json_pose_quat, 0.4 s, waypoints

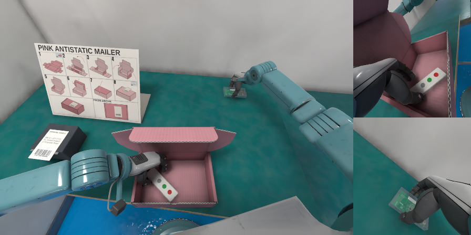R 641 -441 29, 7 10 -99, 94 -34 3, 53, tips 15 10 124, 21 78 125, 4 78 125. L 316 9 45, -10 -11 -99, -49 87 -5, 46, tips 15 -16 124, 21 -77 125, 4 -77 125. Base. Head -14 52. Camera 145 -19 546, 60 -15 -78, -25 -97 0
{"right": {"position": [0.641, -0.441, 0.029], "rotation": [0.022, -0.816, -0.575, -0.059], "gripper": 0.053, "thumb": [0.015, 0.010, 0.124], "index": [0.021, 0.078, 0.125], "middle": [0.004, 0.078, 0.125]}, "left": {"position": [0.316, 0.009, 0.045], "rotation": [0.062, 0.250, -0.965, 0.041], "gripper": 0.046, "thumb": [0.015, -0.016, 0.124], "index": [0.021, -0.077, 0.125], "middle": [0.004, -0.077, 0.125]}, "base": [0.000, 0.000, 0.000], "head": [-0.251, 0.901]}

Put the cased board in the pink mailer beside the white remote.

{"right": {"position": [0.631, -0.430, 0.081], "rotation": [0.019, -0.812, -0.581, -0.058], "gripper": 0.039, "thumb": [0.016, 0.025, 0.123], "index": [0.020, 0.069, 0.124], "middle": [0.004, 0.073, 0.124]}, "left": {"position": [0.302, 0.053, 0.112], "rotation": [0.188, 0.258, -0.946, 0.061], "gripper": 0.047, "middle": [0.004, -0.078, 0.126]}}
